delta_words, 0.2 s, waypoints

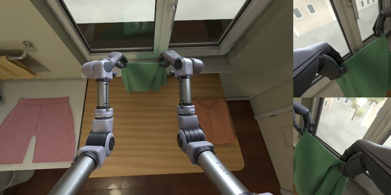R 84 636 459, -36 92 17, -40 -32 86, 1, tips 17 44 122, 22 60 126, 5 60 126, -12 58 120, -29 53 109. L -127 635 452, 35 92 19, -28 30 -91, 1, tips 16 -44 123, 22 -60 126, 5 -60 127, -12 -57 120, -29 -51 109. Base. Camera 985, 0 93 36, 100 0 0

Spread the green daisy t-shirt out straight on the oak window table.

R right 0 close 1t503525487i498478491m500490496r500499500l500500500 L right 0 close 1t504472485i498522491m500513494r500501499l500500500 B500500500
